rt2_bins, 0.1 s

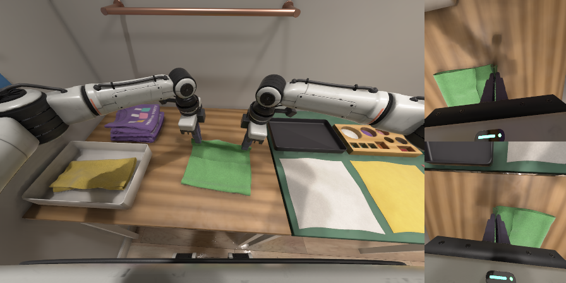R 499 -130 833, 12 5 -99, -98 14 -11, 4. L 534 58 833, 10 -8 -99, 98 -14 11, 4. Base. Head 0 50. Camera 147 0 1279, 64 0 -77, 0 -100 0

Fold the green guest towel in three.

0 122 129 132 128 125 128 255 122 129 132 127 125 128 255 128 128 128 128 128
